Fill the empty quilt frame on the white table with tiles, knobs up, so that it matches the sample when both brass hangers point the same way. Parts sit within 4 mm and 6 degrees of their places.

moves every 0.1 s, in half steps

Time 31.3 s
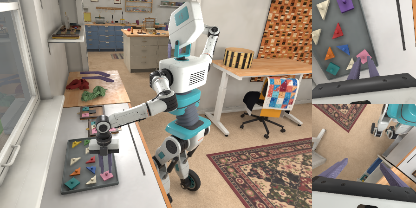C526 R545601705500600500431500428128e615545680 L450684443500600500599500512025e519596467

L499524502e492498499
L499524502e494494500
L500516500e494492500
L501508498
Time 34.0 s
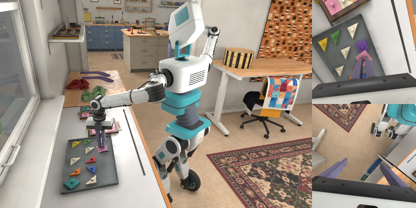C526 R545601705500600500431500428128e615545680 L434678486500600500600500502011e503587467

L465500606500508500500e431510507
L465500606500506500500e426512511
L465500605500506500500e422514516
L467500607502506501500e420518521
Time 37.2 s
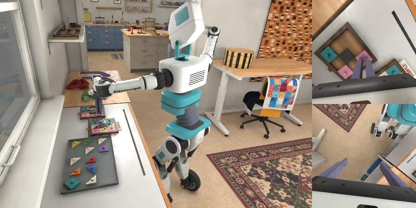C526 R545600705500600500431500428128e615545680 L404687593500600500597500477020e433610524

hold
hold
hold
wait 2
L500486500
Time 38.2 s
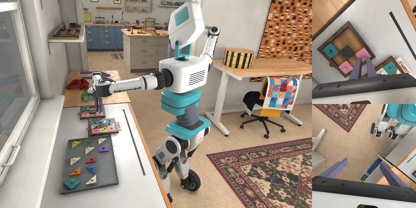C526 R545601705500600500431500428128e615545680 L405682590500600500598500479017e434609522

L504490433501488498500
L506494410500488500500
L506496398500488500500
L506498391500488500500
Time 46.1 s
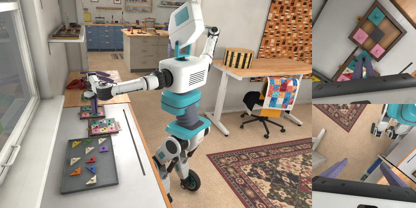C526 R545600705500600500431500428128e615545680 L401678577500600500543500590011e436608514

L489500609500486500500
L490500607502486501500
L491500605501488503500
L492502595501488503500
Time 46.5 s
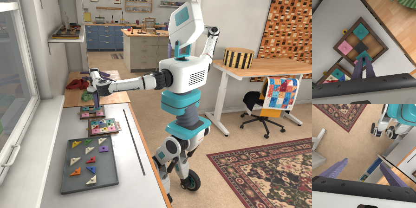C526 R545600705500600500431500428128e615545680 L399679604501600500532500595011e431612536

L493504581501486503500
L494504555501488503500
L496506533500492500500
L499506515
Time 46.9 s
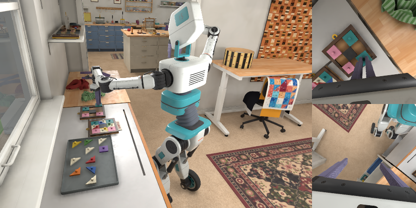C526 R545600705500600500431500428128e615545680 L398679617500600500524500597011e431613550

L499508504
hold
L500502500
hold
hold
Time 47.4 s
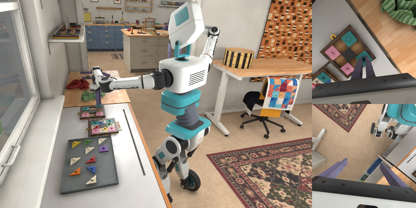C526 R545600705500600500431500428128e615545680 L398680617500600500523500597011e431613550

L501516498
L499530497
L498532499
L499524502500500500510
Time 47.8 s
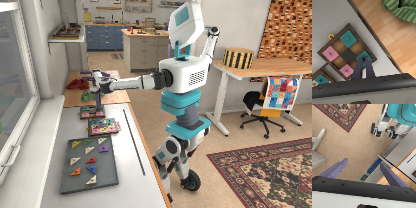C526 R544600705500600500431500428128e615545680 L397685617500600500523500597011e432615550

L501516503500500500506
L502510501
hold
hold
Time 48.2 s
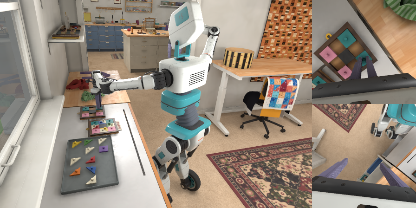C526 R545600705500600500431500428128e615545680 L398688617500600500523500597017e432616551

hold
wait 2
L500484500
L499472497500500500508
L502472490
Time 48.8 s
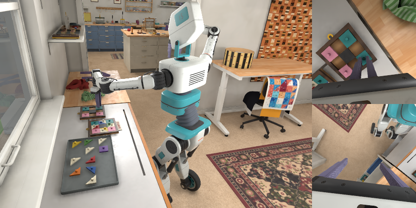C526 R545600705500600500431500428128e615545680 L397685617500600500523500597017e432615550

L505480481500502500500
L509486459
L514490435500504500500
L518496411500504500500
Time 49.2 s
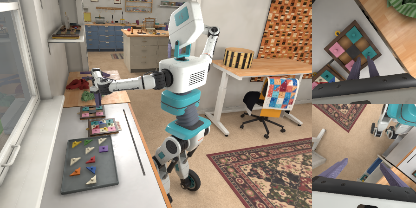C526 R545601705500600500431500428128e615545680 L399681611500600500524500597025e431613540

L520498399500504500500
L522498395501504498500
L523500393499504497500
L523500393499504497500
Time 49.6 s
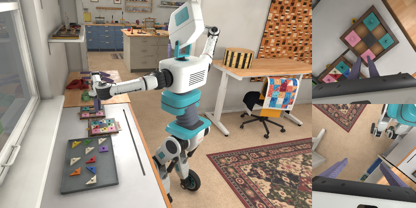C526 R545600705500600500431500428128e615545680 L404681586499600500528500596025e435611517

L523500393499504497500
L522500395500504500500
L522500395500504500500
L523500393499504497500
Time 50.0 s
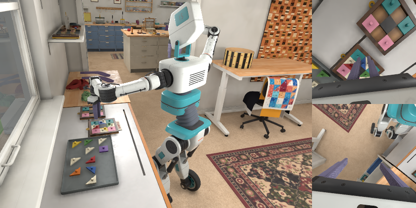C526 R545600705500600500431500428128e615545680 L409681563499600501531500595025e446604497

L523500393499504497500
L522500395498504499500
L522500395498504499500
L523500393501504498500e571466447
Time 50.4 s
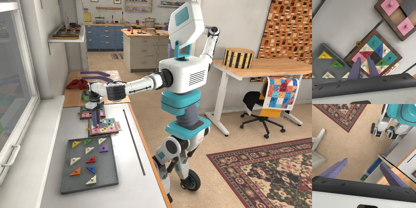C526 R545600705500600500431500428128e615545680 L414681540500600500534500594025e459594483

L521500392500504500500e572466454
L522500395500504500500e569466464
L522500395498504499500e567468469
L522498395500504500500e565474475
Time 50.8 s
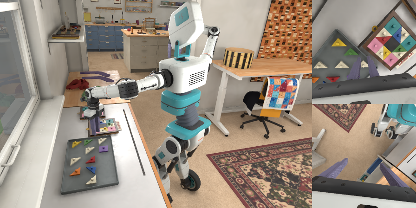C526 R545600705500600500431500428128e615545680 L418681517500600500537500593025e475587474

L523500393500504500500e561478480
L521500392498504499500e555484484
L520500394498504499500
L522500395500504500500
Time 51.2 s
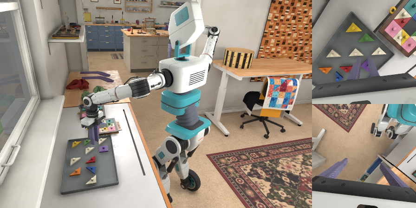C526 R545601705500600500431500428128e615545680 L423681493500600500540500592025e488583470

L522498395500504500500
L523500393498504499500e537502492
L523500393498504499500e533508493
L522500395500504500500e528510493
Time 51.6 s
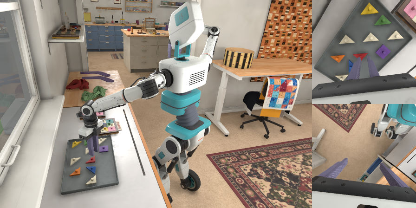C526 R545601705500600500431500428128e615545680 L427681473500600500542500591025e497583469

L522500395500504500500e521512495
L523502393498504499500e510516495
L522502395498504499500e506520496
L519504409498504499500
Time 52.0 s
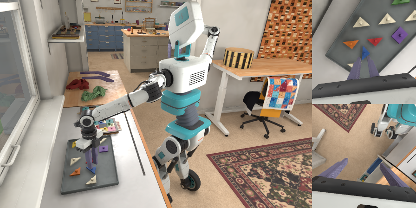C526 R545600705500600500431500428128e615545680 L433681447500600501545499589025e500587467

L515508425497504501500
L510512444497504501500
L506512466
L502508484
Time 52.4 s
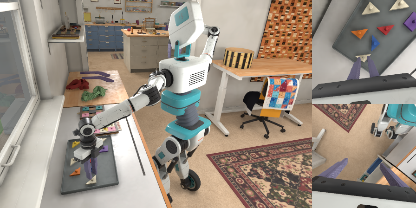C526 R545600704500600500431500428128e615545680 L435683435500600500547500588025e499591467

hold
L500500500
hold
L500502500
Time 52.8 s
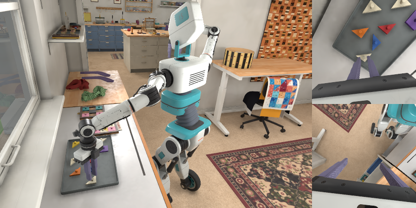C526 R545600705500600500431500428128e615545680 L435684434500600500547500588025e498591467

L500512500
L499522502
L499522502
L500516500
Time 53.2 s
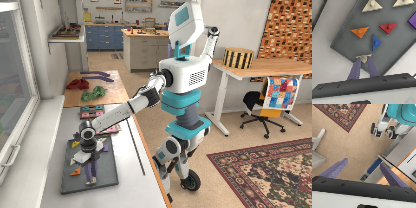C526 R544600705500600500431500428128e615545680 L435687434500600500547500588025e498592467

L500510500
hold
L500500500
L500498500500502500475
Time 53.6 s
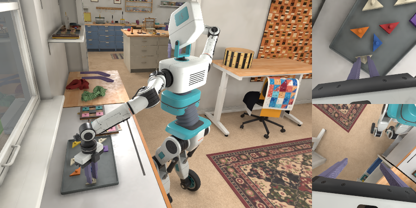C526 R545600705500600500431500428128e615545680 L435689434500600500547500588025e497593467

L500500500
L500502500
L500502500
hold
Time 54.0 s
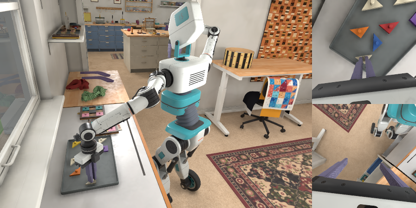C526 R545600705500600500431500428128e615545680 L435689434500600500548500588011e497593467

hold
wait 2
L500486500
L499470502
L499462508
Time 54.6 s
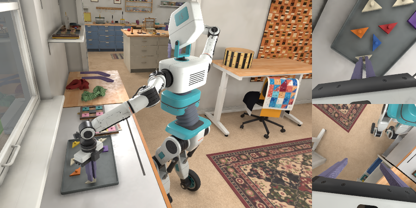C526 R544600704500600500431500428128e615545680 L435687434500600500548500588011e498591467

L497464520e511484500
L493474542
L488482566
L483488585
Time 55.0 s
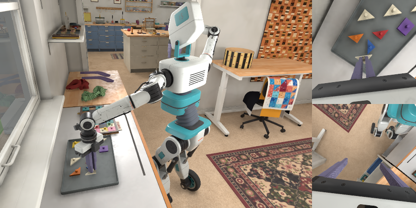C526 R545600704500600500431500428128e615545680 L434680443500600499548501588011e501586467

L480492599
L480496606e492486504
L480500606
L480500606
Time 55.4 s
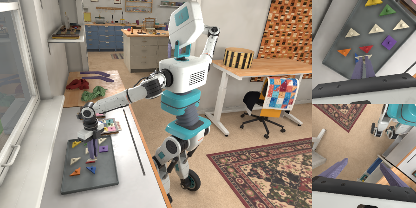C526 R545600705500600500431500428128e615545680 L430678463500600499548501588011e499582468

L481500604
L481500604e468500505
L480502606e462508505
L480500606
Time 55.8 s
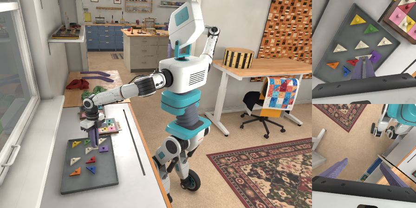C526 R545600705500600500431500428128e615545680 L425679488500600499548501588011e492581470

L481500604
L481500604
L480500606
L480500606e437530519
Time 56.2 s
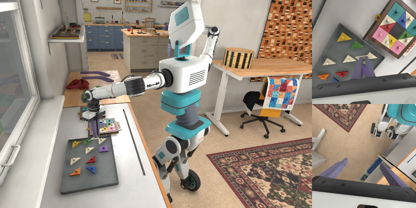C526 R545600705500600500431500428128e615545680 L421678511500600499548501588011e480583473

L480502606
L478500605502500501500
L481500604
L481500604
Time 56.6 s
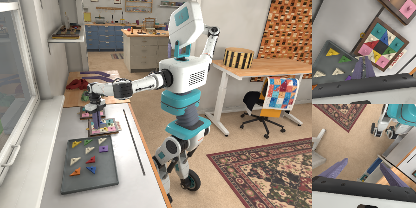C526 R545600705500600500431500428128e615545680 L417678534500600500548500588011e465591480

L481500604
L480500606
L480500606
L480500606
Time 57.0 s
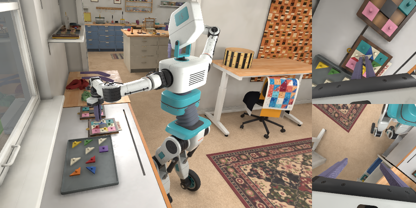C526 R545600705500600500431500428128e615545680 L413678557500600500548500588011e449601492

L479500603
L479502603e450534584
L480500606e454526590
L480500606
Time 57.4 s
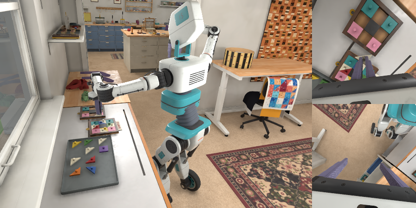C526 R545600705500600500431500428128e615545680 L408679580500600500548500588011e438609511

L481502602
L484502590
L487504576
L489504553
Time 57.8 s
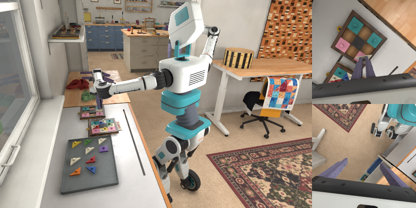C526 R544600705500600500431500428128e615545680 L405679598500600500548500588011e432614530

L494504534
L496506516
L499508504
hold
